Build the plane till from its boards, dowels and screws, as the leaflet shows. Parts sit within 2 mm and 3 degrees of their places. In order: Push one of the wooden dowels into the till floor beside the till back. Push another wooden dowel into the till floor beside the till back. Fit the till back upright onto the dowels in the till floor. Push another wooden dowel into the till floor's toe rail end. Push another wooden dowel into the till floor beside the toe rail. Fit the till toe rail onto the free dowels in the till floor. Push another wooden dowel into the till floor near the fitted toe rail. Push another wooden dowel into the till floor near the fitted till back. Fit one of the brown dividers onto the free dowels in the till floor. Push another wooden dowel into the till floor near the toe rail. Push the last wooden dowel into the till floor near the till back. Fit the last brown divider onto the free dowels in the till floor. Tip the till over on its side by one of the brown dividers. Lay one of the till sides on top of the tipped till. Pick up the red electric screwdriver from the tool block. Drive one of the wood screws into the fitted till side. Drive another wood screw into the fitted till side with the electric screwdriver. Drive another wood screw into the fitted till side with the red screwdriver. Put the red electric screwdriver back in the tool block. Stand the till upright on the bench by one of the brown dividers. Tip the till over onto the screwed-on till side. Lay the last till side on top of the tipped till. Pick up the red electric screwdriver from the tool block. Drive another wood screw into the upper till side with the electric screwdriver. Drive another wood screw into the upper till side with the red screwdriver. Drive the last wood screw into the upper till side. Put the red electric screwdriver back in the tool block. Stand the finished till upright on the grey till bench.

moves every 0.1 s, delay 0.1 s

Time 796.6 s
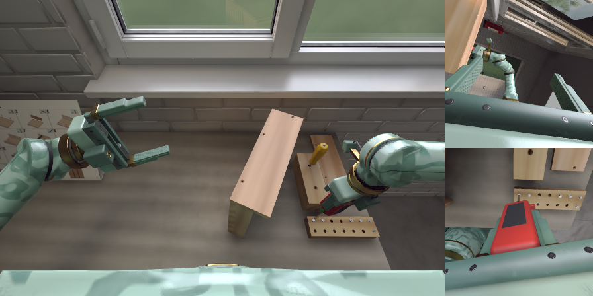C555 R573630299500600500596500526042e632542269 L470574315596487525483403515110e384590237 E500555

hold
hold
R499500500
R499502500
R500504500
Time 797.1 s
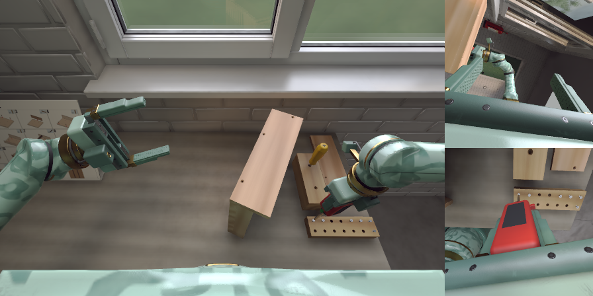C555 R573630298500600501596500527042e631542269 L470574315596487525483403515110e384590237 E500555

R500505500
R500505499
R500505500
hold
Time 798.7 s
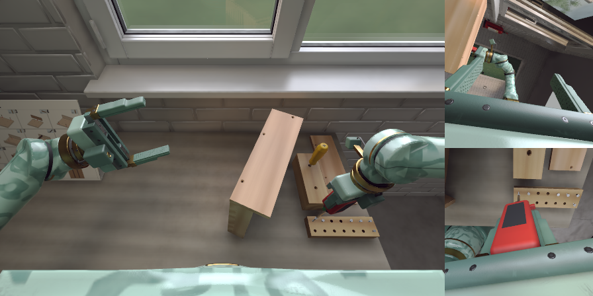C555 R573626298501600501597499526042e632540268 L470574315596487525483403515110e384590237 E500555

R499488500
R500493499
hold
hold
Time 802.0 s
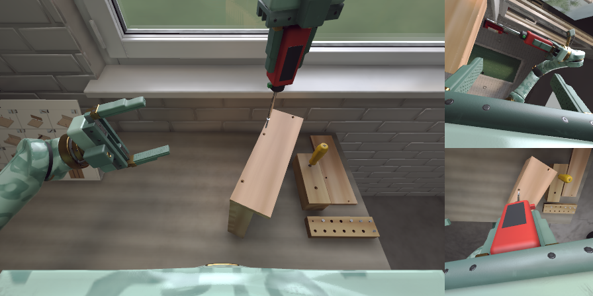C555 R528555335500600501597500526042e591502298 L470574315596487525483403515110e384590237 E500555

R500509500e499501501
R499511501
R499510501
R500507500
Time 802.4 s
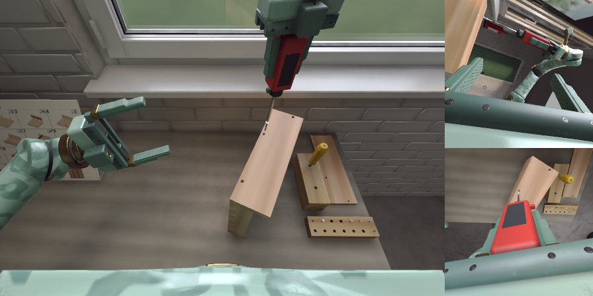C555 R527560336500600501597500526042e591503299 L470574315596487525483403515110e384590237 E500555

hold
hold
hold
hold
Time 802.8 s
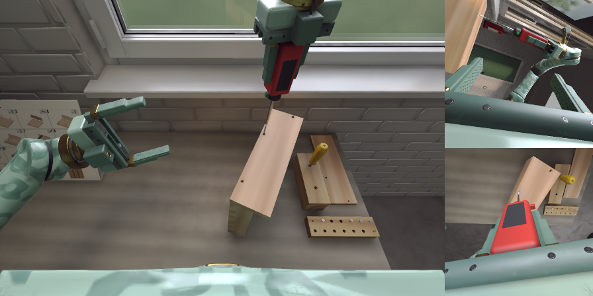C555 R527561336500600501597500526042e591504299 L470574315596487525483403515110e384590237 E500555

R500500500500500499500
R500502500
R500505499
R500507499
R500507499
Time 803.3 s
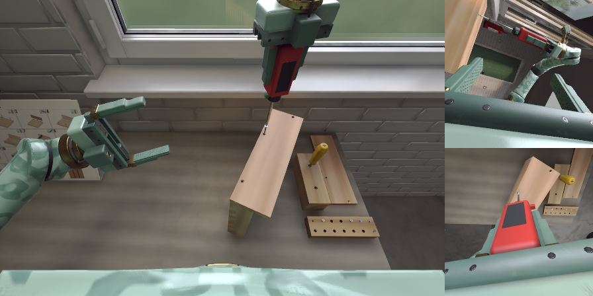C555 R528563336501600501597499526042e591505300 L470574315596487525483403515110e384590237 E500555

R500506499
R500505499
R500504499
hold
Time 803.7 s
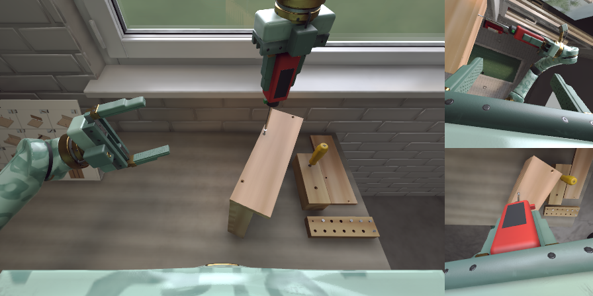C555 R527566336501600501597499526042e591506300 L470574315596487525483403515110e384590237 E500555

R501502500
hold
hold
hold
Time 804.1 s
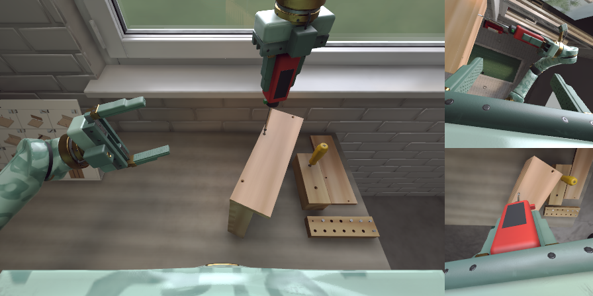C555 R528566336501600501597499526042e591507300 L470574315596487525483403515110e384590237 E500555

R500503500
R500506500
R500508500
R501509500
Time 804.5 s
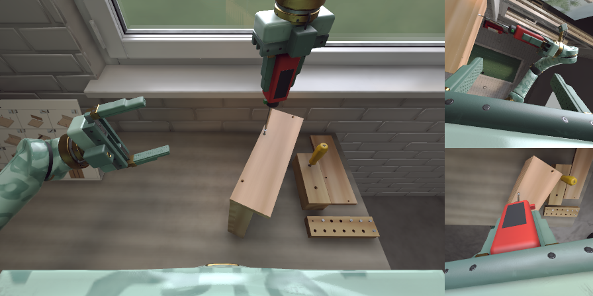C555 R527566336501600501597499526042e591507301 L470574315596487525483403515110e384590237 E500555

hold
R501510501
hold
hold
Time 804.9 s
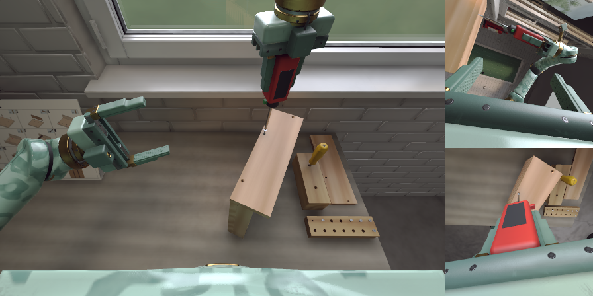C555 R528566336501600501597499526042e591507301 L470574315596487525483403515110e384590238 E500555

R500510500
hold
hold
R501510501
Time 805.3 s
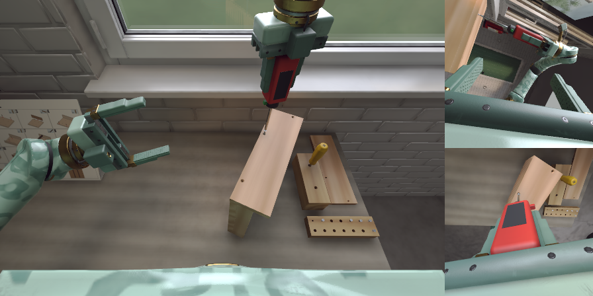C555 R527567336501600501596498526042e591507301 L470574315596487525483403515110e384590238 E500555

hold
hold
hold
R500509501
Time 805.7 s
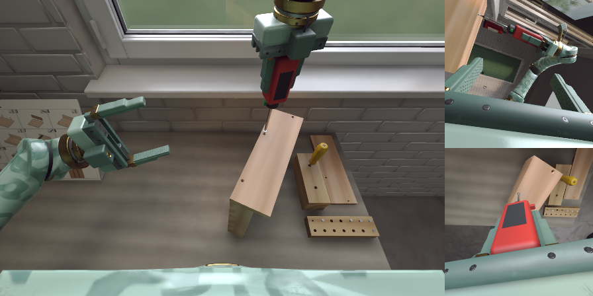C555 R528567336501600501596499526042e591507301 L470574315596487525483403515110e384590238 E500555

R500510501
hold
hold
hold
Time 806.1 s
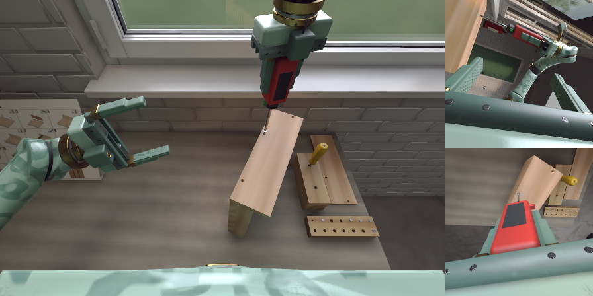C555 R527567336501600501596498526042e591507301 L470574315596487525483402515110e384590238 E500555

R501509501
R501510500
hold
hold
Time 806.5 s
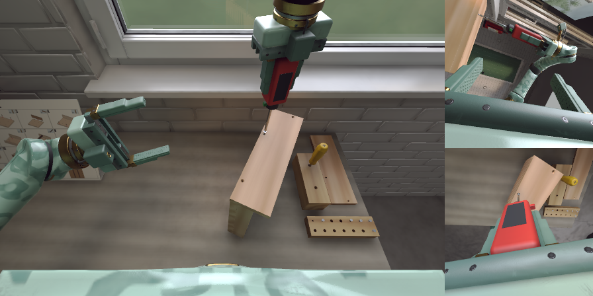C555 R528568336501600501596499527042e591508301 L470574315596487525483403515110e384590238 E500555

hold
R500510501
hold
hold
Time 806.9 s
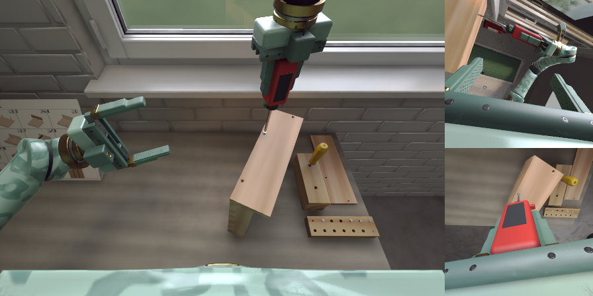C555 R528568336501600501596499527042e591508301 L470574315596487525483403515110e384590238 E500555

R501510501
hold
hold
R500510501
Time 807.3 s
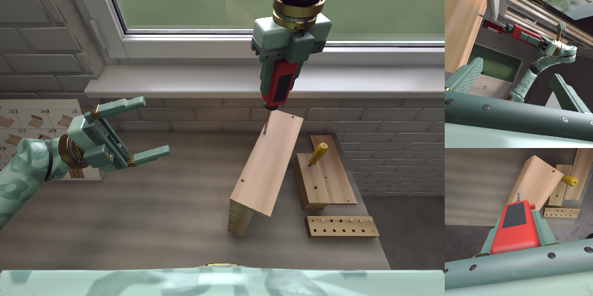C555 R528568336501600501596499527042e591508301 L470574315596487525483403515110e384590238 E500555

hold
R501510501
R501510501
hold
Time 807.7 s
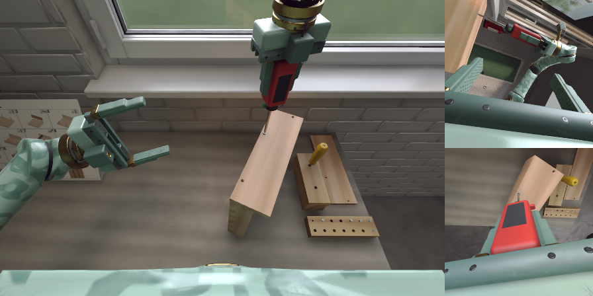C555 R528569336501600501596499527042e591508302 L470574315596487525483403515110e384590238 E500555

hold
R500510501
hold
R501510501
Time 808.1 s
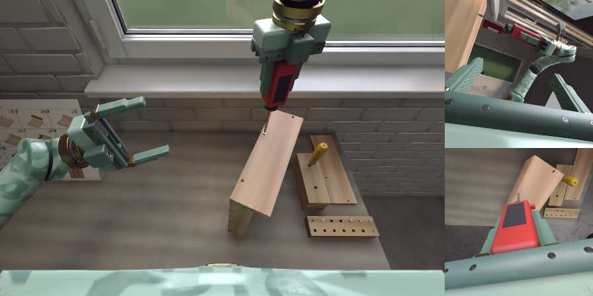C555 R527569336501600501596499527042e591508302 L470574315596487525483403515110e384590238 E500555

R501510501
hold
hold
R500510501
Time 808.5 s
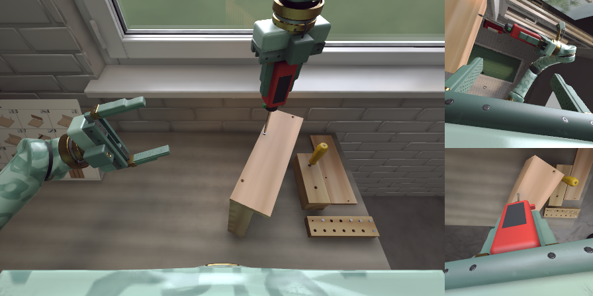C555 R528569336501600501596499527042e591509302 L470574315596487525483402515110e384590238 E500555

hold
R501511501
R501510501
hold
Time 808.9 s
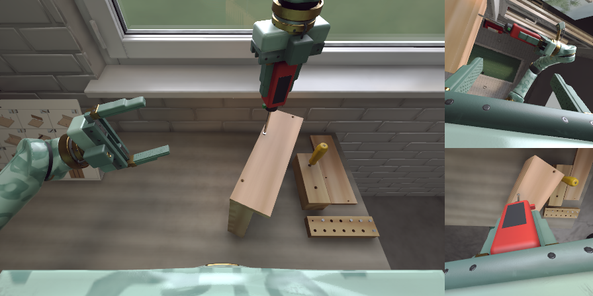C555 R528569336501600501596498527042e591509302 L470574315596487525483403515110e384590238 E500555

R501510501
hold
R500510501
R500511501
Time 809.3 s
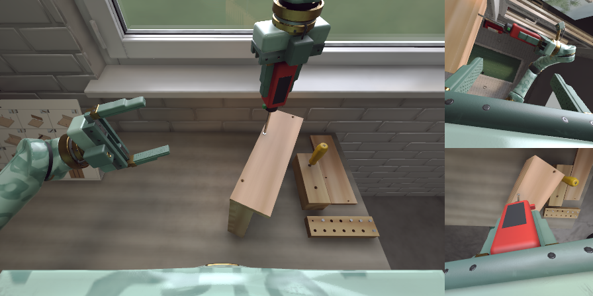C555 R528570336501600501596499527042e592509302 L470574315596487525483403515110e384590238 E500555

hold
R501510501
hold
R501510501
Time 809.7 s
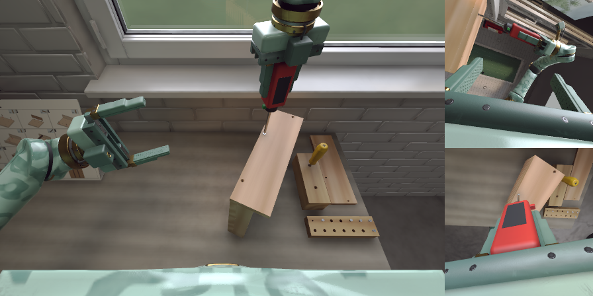C555 R527570336501600501596498527042e591509302 L470574315596487525483402515110e384590238 E500555

hold
hold
R501510501
hold
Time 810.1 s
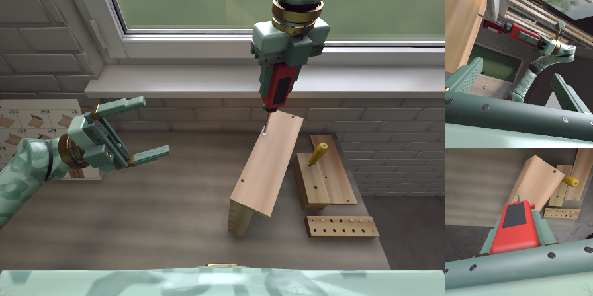C555 R528570336501600501596499527042e591509302 L470574315596487525483403515110e384590238 E500555

R501510501
hold
R500510501
hold
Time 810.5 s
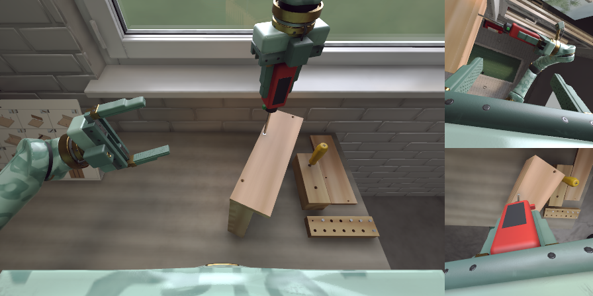C555 R528570336501600501596499527042e591509302 L470574315596487525483403515110e384590238 E500555

R501510501
R501510501
hold
hold
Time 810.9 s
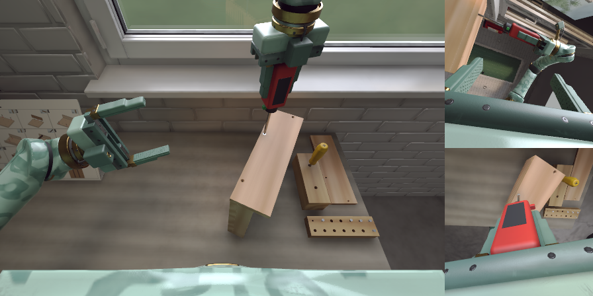C555 R528570336501600501596499527042e592509302 L470574315596487525483403515110e384590238 E500555

hold
R501510501
hold
hold
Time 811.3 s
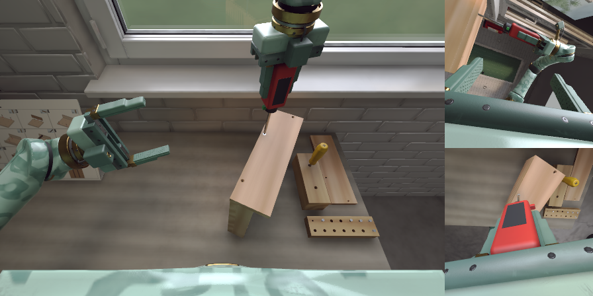C555 R528570336501600501596499528042e592509302 L470574315596487525483402515110e384590238 E500555

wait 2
R500507500500502500500
R500503500500501500500
R500493500500500500500
R501481499
R502465498
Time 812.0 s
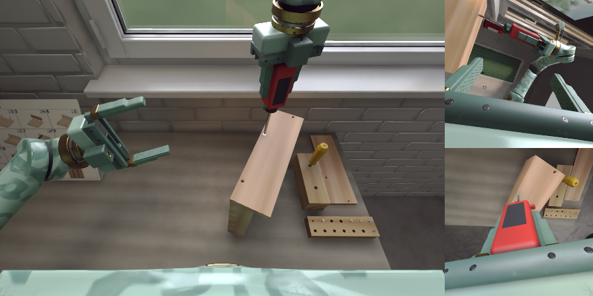C555 R527569336501600501596499528042e591509301 L470574315596487525483403515110e384590237 E500555

R505455495
R513456489
R524467482
R535489475e533493476
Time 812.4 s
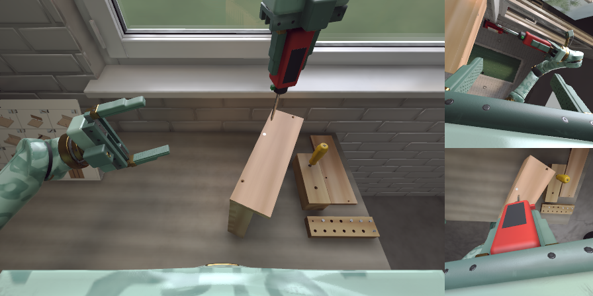C555 R530554334501600501596498528042e593501296 L470574315596487525483403515110e384590237 E500555

R542512469
R544531468
R543541469
R541545470
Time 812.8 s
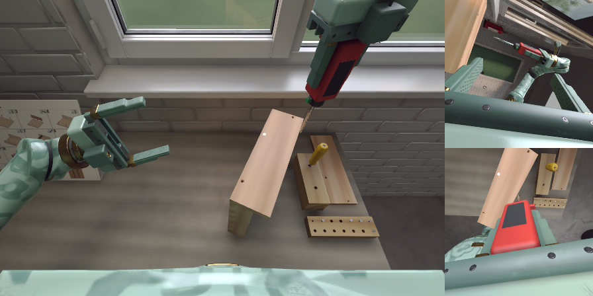C555 R546556323501600502596498527042e610503287 L470574315596487525483403515110e384590237 E500555

R540545470
R539546470
R538547471
R535550473
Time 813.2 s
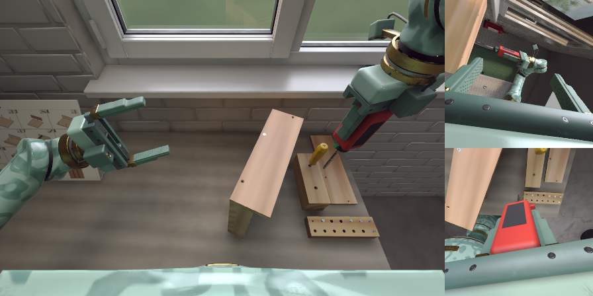C555 R564576311501600502596498528042e627518274 L470574315596487525483403515110e384590237 E500555

R531552476
R525556481
R519559485
R513558490e503517492
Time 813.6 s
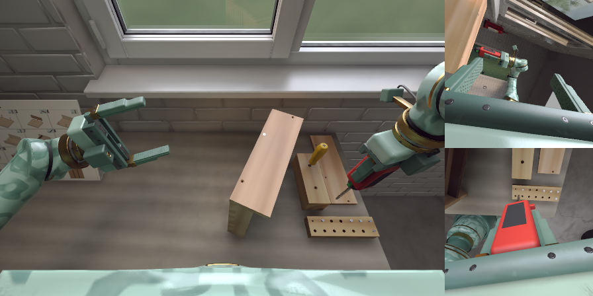C555 R577599301501600501596498528042e636533260 L470574315596487525483403515110e384590237 E500555

R509555494e500512501
R505543497
R502528499
R500513499
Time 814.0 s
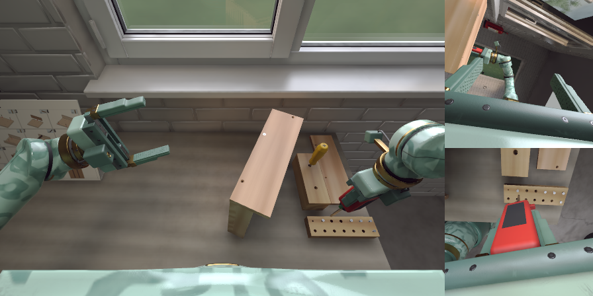C555 R582622298502600501596498528042e636539259 L470574315596487525483403515110e384590237 E500555

hold
hold
hold
hold
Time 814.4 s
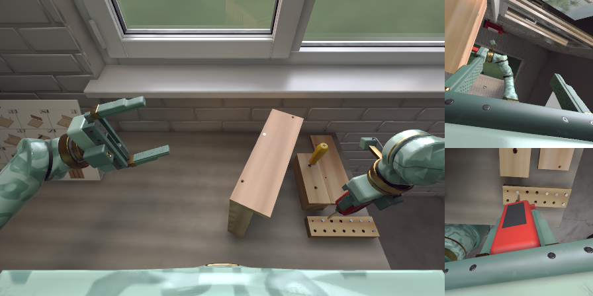C555 R582626298502600501596498528042e636540260 L470574315596487525483403515110e384590237 E500555

hold
hold
R500498501
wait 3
R499502499500500501500
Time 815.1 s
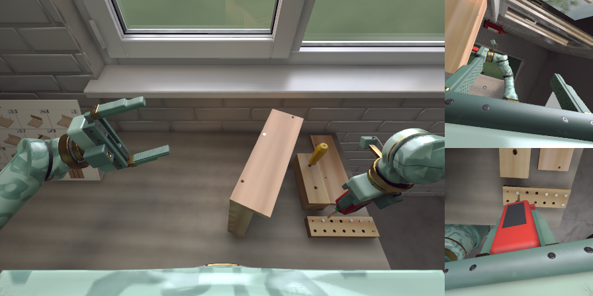C555 R582625298502600501596498528042e636540260 L470574315596487525483403515110e384590237 E500555

R499505500
R499508500
R498509500
R498507499500500501500
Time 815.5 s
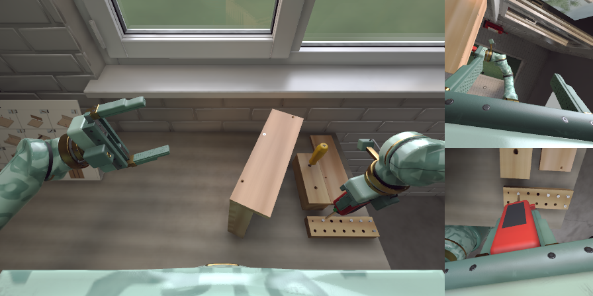C555 R581628298501600501596499528042e635541261 L470574315596487525483403515110e384590237 E500555

R499504500
hold
hold
hold
